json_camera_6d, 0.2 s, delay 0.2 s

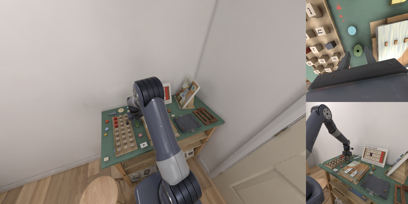R -133 166 828, 1 76 65, 91 -28 32, 44. Base. Camera 702, 0 -76 -65
{"arm": {"position": [-0.133, 0.166, 0.828], "rotation": [-0.422, -0.588, 0.690, 0.906, -0.278, 0.318], "gripper": 0.044}, "base": [0.000, 0.000, 0.000]}

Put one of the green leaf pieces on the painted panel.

{"arm": {"position": [-0.131, 0.166, 0.828], "rotation": [-0.422, -0.589, 0.689, 0.907, -0.277, 0.319], "gripper": 0.044}, "base": [0.000, 0.000, 0.000]}
